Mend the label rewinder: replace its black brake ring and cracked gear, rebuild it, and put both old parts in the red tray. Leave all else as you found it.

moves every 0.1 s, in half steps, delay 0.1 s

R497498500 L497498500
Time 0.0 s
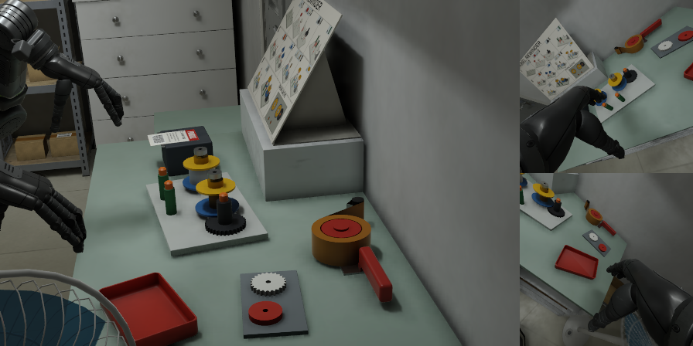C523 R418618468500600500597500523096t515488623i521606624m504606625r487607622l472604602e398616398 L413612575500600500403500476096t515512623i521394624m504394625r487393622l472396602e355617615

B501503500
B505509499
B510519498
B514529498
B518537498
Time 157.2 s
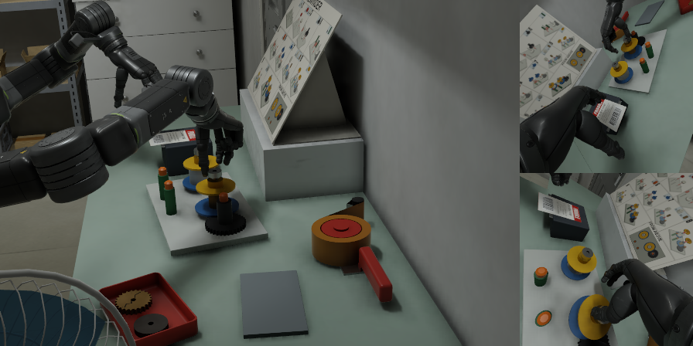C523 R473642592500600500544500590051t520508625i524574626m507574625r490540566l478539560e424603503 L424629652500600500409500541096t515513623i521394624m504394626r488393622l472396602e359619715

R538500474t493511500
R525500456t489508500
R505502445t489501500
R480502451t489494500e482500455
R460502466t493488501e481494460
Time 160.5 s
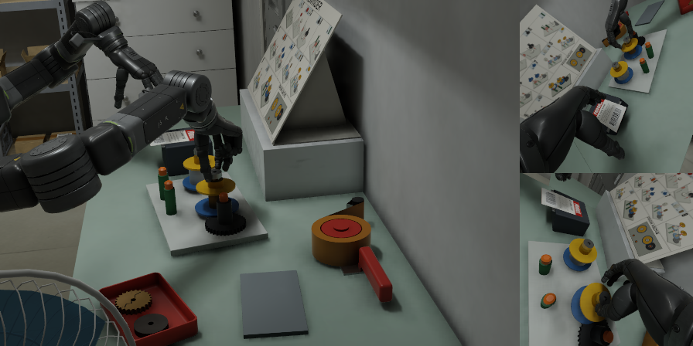C523 R472642585500600500544500590043t513515625i524574626m507574625r490540566l478539560e422604497 L425629651500600500409500541096t515513623i521394624m504394626r488393622l472396602e359619715

R530498533t502510499
R542500515t498511499
R541500487t495509499
R530500465t494503500e499504494
R510496449t497498500
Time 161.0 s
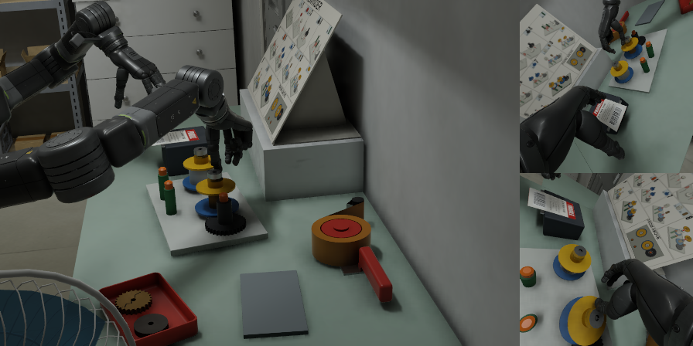C523 R478643591500600500544501590034t517525624i524574626m507574625r490540566l478539560e425605505 L425630652500600499409500541096t515513623i521394624m504394626r488393622l472396602e359619715

R488496445t498495501
R462496458t500494501
R449498478500496500500t501497501i500499500m500499500
R461498492500476500500t501499500
R483498499500452500500
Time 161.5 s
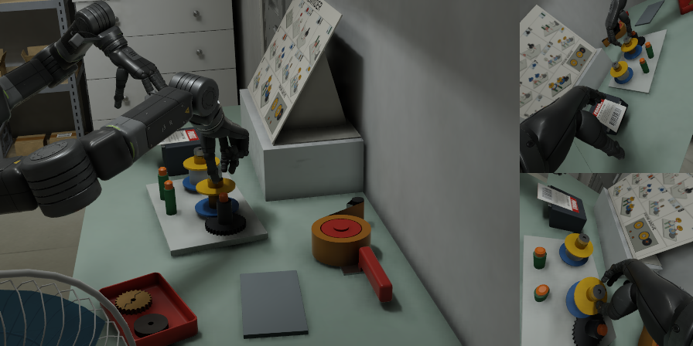C523 R474642581500600500543500590038t514521625i524574626m507574625r490540566l478539560e421606495 L425629651500600500409500541096t515513623i521394624m504394626r488393622l472396602e359619715

R497500500500438500500e521518532
R499500502500440500500
R498496499500460500500
hold
hold
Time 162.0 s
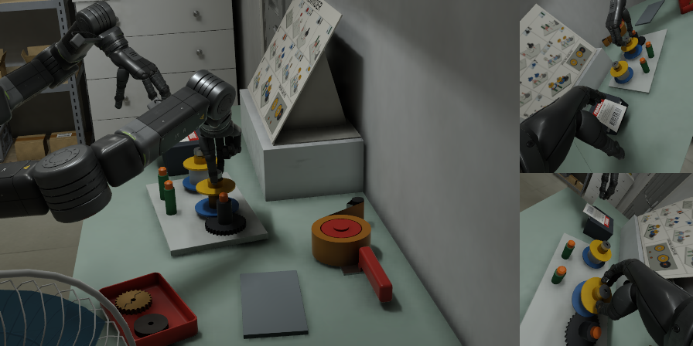C523 R472643581500600500502500600036t515521624i524573626m506573625r490540566l478539560e424610500 L425630652500600500409500541096t515513623i521394624m504394626r488393622l472396602e359619715

hold
hold
hold
hold
R497500500
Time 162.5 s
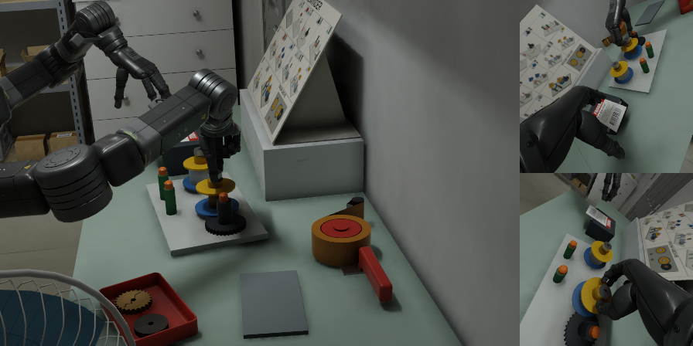C523 R472642581500600500500500600036t515521624i524573626m506573625r490540566l478539560e425610500 L425629652500600500409500541096t515513623i521394624m504394626r488393622l472396602e359619715

hold
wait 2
Rt500504500i500493500m500495500
R496496499
Rt500504500i500493500m500495500
R496498499t500504500i500493500m500495500
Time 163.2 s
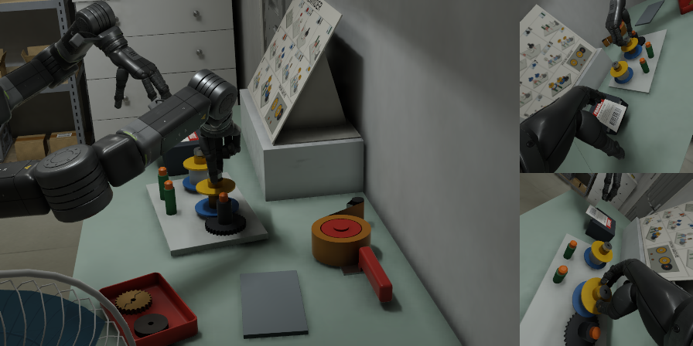C523 R472643581500600500501500600029t515524624i524568626m506569625r490540566l478539560e425610500 L425629652500600500409500541096t515513623i521394624m504394626r488393622l472396602e359619715

Rt500504500i500493500m500495500
Rt500499500i500495499m500494500
R498498499t501505499i499495499m500497499l501500499
R498498499500504500500t502517495i498491496m499493496r500500498l501501498
R498498496500524500500t503529490i497487495m499489494r500500497l501500497
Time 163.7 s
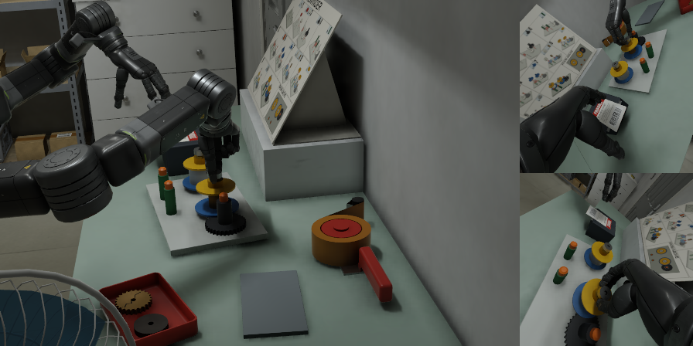C523 R471643582500600500501500600023t514525624i524562626m507564626r490540566l479539560e425610500 L425629652500600500409500541096t515513623i521394624m504394626r488393622l472396602e359619715

R498498499500548500500t504530489i497486494m499488494l501500497
R498496499500560500500i497485495m500488495r500500497l501500497
R500496500501564498500m500487495r500500497e480468477
R500496500501564498500t508529490l500500498
R501496498501560498500r500500497l500500498
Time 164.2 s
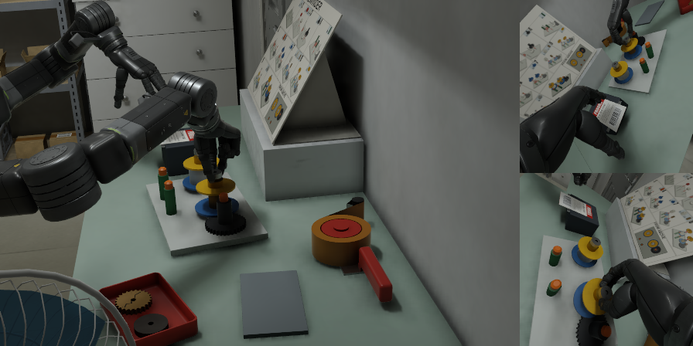C523 R471643582500600500537500593019t511528624i523561625m507564625r490540561l479539555e421606495 L424629652500600500409500541096t515513623i521394624m504394626r488393622l472396602e359619715

R504496498500546500500
R505496497500532500500t508527490m499485494r500501497l500501498
R504496495500526500500
R504496495498524499500
R504496495498522499500t510528490i498490496m498485493r500501499l500501499e495480506
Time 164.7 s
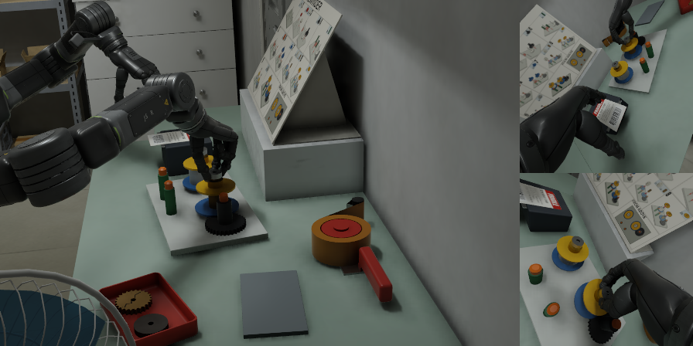C523 R471643582500600501568500573017t511529624i523558625m508565625r490541558l479540553e419600494 L424629652500600500409500541096t515513623i521394624m504394626r488393622l472396602e359619715

R504496495500520500500
R505496494500514500500
Rt511528489m498484493r499501499l500501499
hold
R500498497500500500500
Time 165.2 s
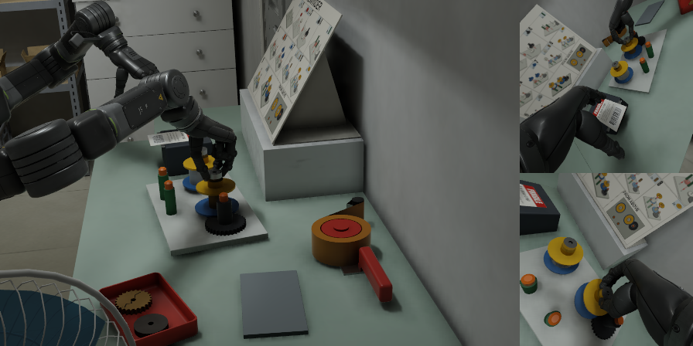C523 R471643582500600500577500564017t512529624i523558625m507565625r490542557l478541551e418598495 L424629652500600500409500541096t515513623i521394624m504394626r488393622l472396602e359619715

hold
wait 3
R501496496t509525491i499492497m499486494
R501494496t504512497i499496499m499493498
Rt500499500i500501500m500500501
R500488497m500501500
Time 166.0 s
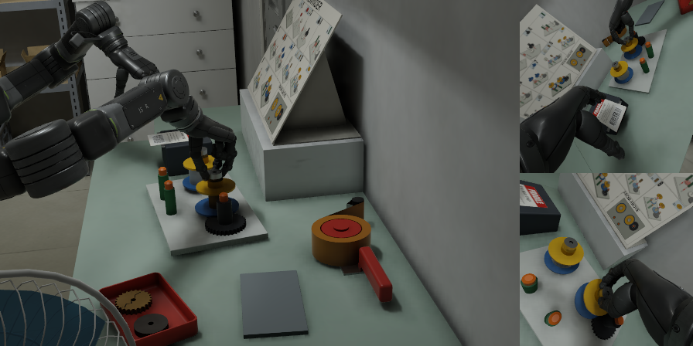C523 R471643582500600500576500565017t513529624i523558625m507565625r490542556l478542551e418598495 L425629652500600500409500541096t515513623i521394624m504394626r488393622l472396602e359619715

R500474497t500499500i500502500m500501500
R495456493500502500500t500501500i500499500m500499499
R476450481500510500500t500500499i500500499m500501499
R455452467500522500500t501494500i500510500m500507500r500500503l500499503
R433454452500530500500t501488500i500517500m500513500r500499504e457464461
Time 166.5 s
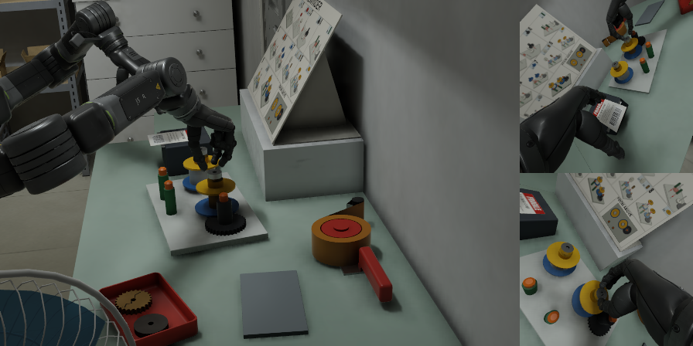C523 R470636581500600501578500562020t513527624i523559625m507566625r490542556l478542551e417595494 L425629652500600500409500541096t515513623i521394624m504394626r488393622l472396602e359619715

R422454441500536500500t502484501i500521501m500516500r501497504l501498506
R417456437499536502500t501483501i500520501m500517500r500499505l501499503
R422458441497534500500t501486500i500515500m500513500l500500503
R437466453497526500500r500500504l500500502
R453476466499520502500r500500502
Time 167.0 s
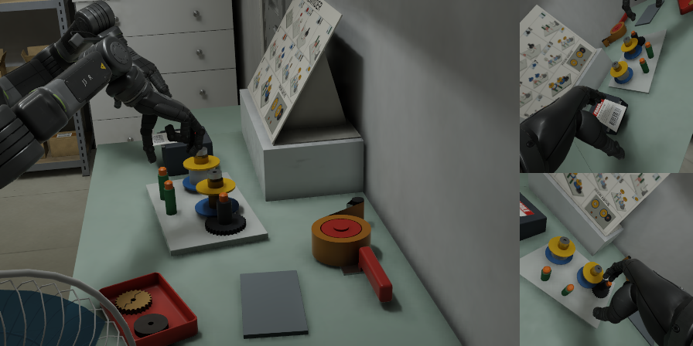C523 R452625567501600501593499537065t515507625i523587626m507588626r490540563l478540557e404588483 L424629652500600500409500541096t515513623i521394624m504394626r488393622l472396602e359619715

R474488482r500500502e482488491
R488494493499504502500i500501500l501500501e491490498
Rr500500501
hold
Rl500499501
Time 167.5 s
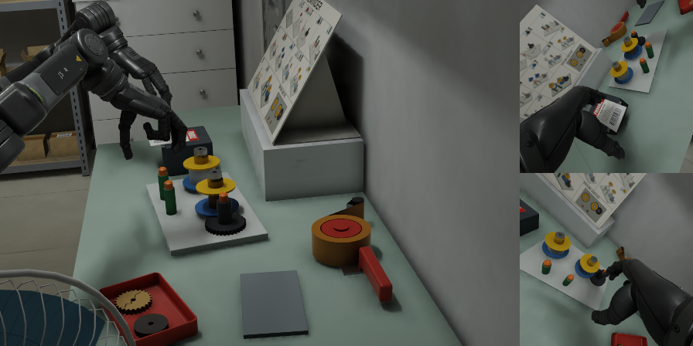C523 R445622563500600500596500528073t515503624i523591625m507591625r490540565l479540559e400586480 L425629652500600500409500541096t515513623i521394624m504394626r488393622l472396602e359619715

hold
hold
hold
hold
hold
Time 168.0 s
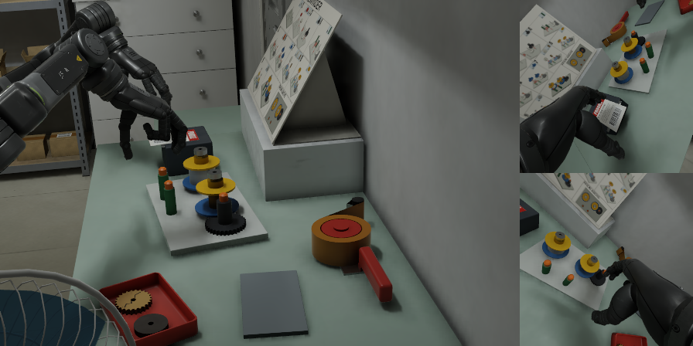C523 R445622563500600500596500528073t515503624i523591625m507591625r490540566l479539560e400586480 L425629652500600500409500541096t515513623i521394624m504394626r488393622l472396602e359619715

hold
hold
hold
hold
hold
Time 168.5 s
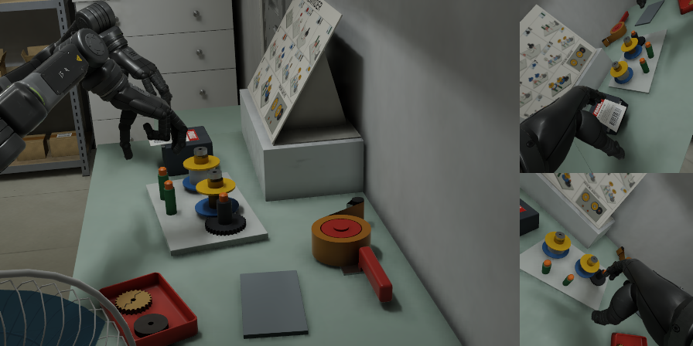C523 R445622563500600500596500528073t515503624i523591625m507591625r490540566l479539560e400586480 L425629652500600500409500541096t515513623i521394624m504394626r488393622l472396602e359619715

done
